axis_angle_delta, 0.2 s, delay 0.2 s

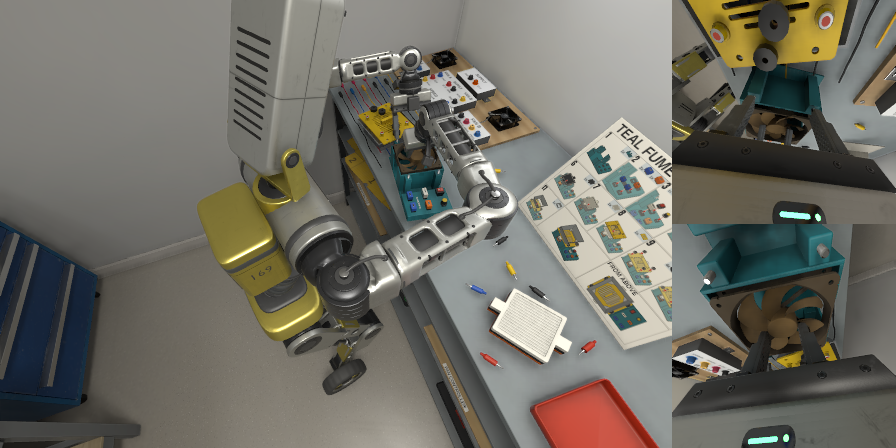R 479 111 944, 14 35 -93, -93 36 0, 39. L 512 185 951, -16 -38 -91, 92 -40 0, 78. Base. Camera -20 -414 1640, 20 52 -83, 86 -49 -10

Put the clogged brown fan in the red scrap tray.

right position: 0.1 0.0 2.8; rotation: 0.01 0.01 -1.00 3.0; gripper: 2.9
left position: 0.0 0.2 0.1; rotation: 0.94 -0.35 -0.03 0.4; gripper: 7.8
base: 0.0 0.0 0.0
